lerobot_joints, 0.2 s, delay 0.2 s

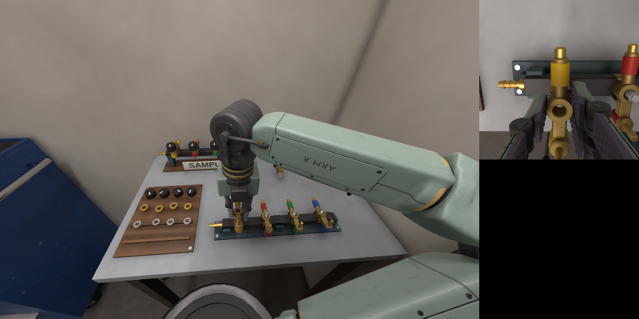R joints 101 112 -56 138 -51 94 59, 463 -92 98, 0 1 -100, -24 -97 -1, 22. Torso joints 587. Base. Camera 237 -26 468, 73 -23 -64, -30 -95 0
{"j1.pos": 101.3, "j2.pos": 111.5, "j3.pos": -56.3, "j4.pos": 138.4, "j5.pos": -50.8, "j6.pos": 93.6, "j7.pos": 58.9, "grip.pos": 19, "t1.pos": 586.5, "forward.pos": 0.0, "left.pos": 0.0, "turn_left.pos": 0.0}

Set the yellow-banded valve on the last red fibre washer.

{"j1.pos": 100.7, "j2.pos": 111.4, "j3.pos": -57.4, "j4.pos": 138.6, "j5.pos": -51.6, "j6.pos": 93.4, "j7.pos": 58.5, "grip.pos": 12, "t1.pos": 586.7, "forward.pos": -0.2, "left.pos": 0.2, "turn_left.pos": 0.0}
